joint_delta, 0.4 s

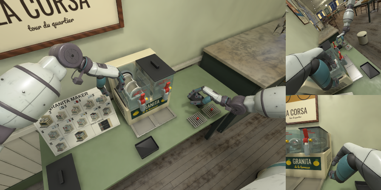R joints 29 96 -45 112 82 29 34, 604 -464 159, 47 59 -66, 87 -17 47, 9, tips 21 38 153, 23 80 155, 9 54 93. L joints 117 34 -78 93 109 -68 -33, 726 -17 381, 1 -1 -100, 0 100 -1, 38, tips 22 -29 153, 33 -87 154, 9 -88 155. Torso joints 434. Base. Camera 255 80 869, 58 -31 -75, -50 -86 -2

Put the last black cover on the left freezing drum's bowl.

R501502500501502500499500t500500500i500499500m500500500 L466600501558513500448499t500500500i500500500m500500500 T499 B500500500
